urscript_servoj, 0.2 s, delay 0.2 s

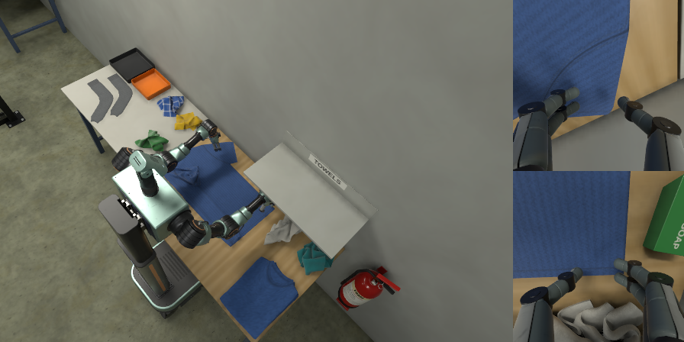R joints 34 2 66 2 -100 -1, 591 -255 51, 0 0 -100, 100 1 0, 44, tips 0 -31 145, 12 30 147, -12 31 147. L joints 34 3 70 3 -88 -124, 651 264 78, 26 0 -96, 52 84 14, 55, tips 0 37 145, 12 -35 147, -12 -35 147. Torso joints 761. Base. Camera -190 -703 1944, 41 30 -86, 72 -69 10
servoj([0.5901, 0.0378, 1.1557, 0.0323, -1.7465, -0.0205]) # right
rq_move(165) # right
set_thumb([0.000, -0.031, 0.145]) # right
set_index([0.012, 0.030, 0.147]) # right
set_middle([-0.012, 0.031, 0.147]) # right
servoj([0.5908, 0.0570, 1.2145, 0.0521, -1.5380, -2.1594]) # left
rq_move(144) # left
set_thumb([0.000, 0.037, 0.145]) # left
set_index([0.012, -0.035, 0.147]) # left
set_middle([-0.012, -0.035, 0.147]) # left
set_torso([0.761])
set_base([0.000, 0.000, 0.0000])

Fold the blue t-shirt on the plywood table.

servoj([0.5110, 0.0454, 1.2830, 0.0407, -1.7958, -0.0095]) # right
servoj([0.5920, 0.0580, 1.2122, 0.0534, -1.5368, -2.1597]) # left
rq_move(143) # left
set_index([0.012, -0.036, 0.147]) # left
set_middle([-0.012, -0.036, 0.147]) # left
set_base([0.020, 0.001, 0.0029])
